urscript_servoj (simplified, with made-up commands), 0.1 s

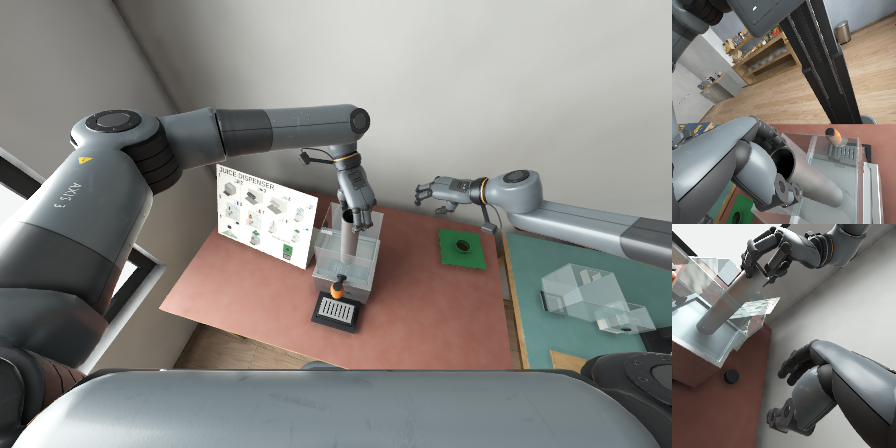R joints 41 87 -74 100 -23 19 76, 556 -272 320, 31 7 -95, 47 86 21, 44, tips 16 16 124, 26 77 125, 6 77 125, -13 40 66. L joints 83 32 -81 83 127 -78 -90, 479 -41 358, 0 1 -100, 86 51 0, 42, tips 19 -17 124, 26 -76 125, 6 -74 125, -14 -43 57. Torso joints 839. Base. Head 0 55. Camera 122 0 843, 57 0 -82, 0 -100 0
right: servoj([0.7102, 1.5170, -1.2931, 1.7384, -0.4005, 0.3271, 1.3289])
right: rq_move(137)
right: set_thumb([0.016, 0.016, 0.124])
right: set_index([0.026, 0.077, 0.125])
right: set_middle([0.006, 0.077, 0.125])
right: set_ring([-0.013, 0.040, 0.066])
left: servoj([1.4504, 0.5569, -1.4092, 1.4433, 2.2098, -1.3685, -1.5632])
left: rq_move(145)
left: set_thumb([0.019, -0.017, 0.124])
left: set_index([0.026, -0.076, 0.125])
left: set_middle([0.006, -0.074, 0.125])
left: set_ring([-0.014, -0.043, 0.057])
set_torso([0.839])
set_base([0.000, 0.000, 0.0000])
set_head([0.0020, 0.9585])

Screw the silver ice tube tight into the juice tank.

right: set_ring([-0.013, 0.041, 0.066])
left: servoj([1.4527, 0.5258, -1.4006, 1.4088, 2.2032, -1.4298, -1.6303])
left: rq_move(184)
left: set_thumb([0.016, -0.034, 0.121])
left: set_index([0.025, -0.067, 0.124])
left: set_middle([0.006, -0.065, 0.122])
left: set_ring([-0.013, -0.042, 0.057])
set_base([0.000, 0.000, -0.0005])
